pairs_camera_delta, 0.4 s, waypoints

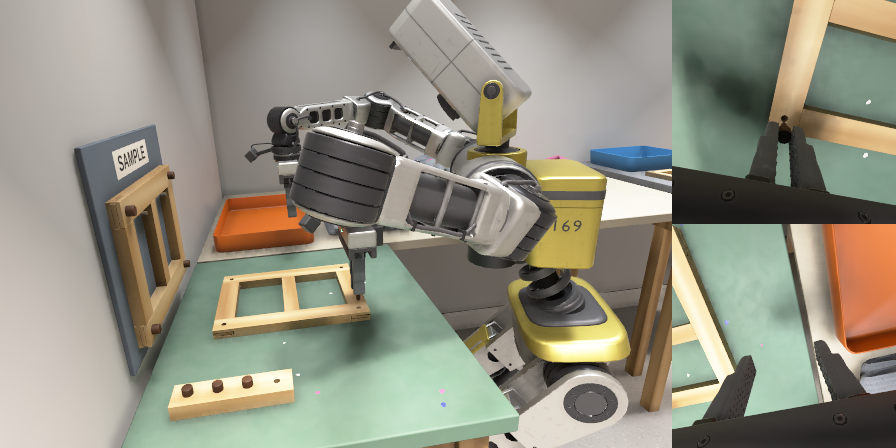R -109 -39 1002, 5 95 32, -15 -31 94, 60. L 39 110 745, 5 95 32, -15 -31 94, 13. Base. Camera 408, -5 -95 -32

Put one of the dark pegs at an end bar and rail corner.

R: position x=-1 y=-1 z=+0 rotation rx=-0.5 ry=+0.1 rz=-0.1 | L: position x=+1 y=+15 z=+7 rotation rx=+0.4 ry=-0.6 rz=+0.0 grip=-13 | base forward=+0 left=+0 turn_left=+0.0
